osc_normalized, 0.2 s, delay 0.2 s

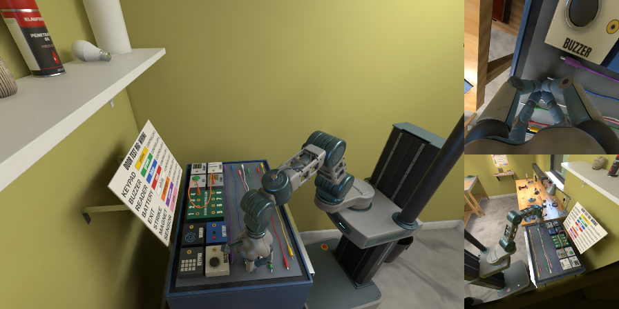R 622 202 994, 0 0 -100, -55 -83 0, 6, tips 0 -12 157, 13 0 156, 0 12 157, -13 0 157. Base. Camera 771 561 1676, -19 -81 -55, -97 23 -1

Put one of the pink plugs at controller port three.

[0.015, -0.068, 0.160, 0.017, -0.131, 0.093, 1.00, 0.000, 0.006, -0.013, -0.013, 0.000, -0.013, 0.000, -0.013, -0.012, 0.013, 0.000, -0.013, 0.000, 0.000, 0.000]
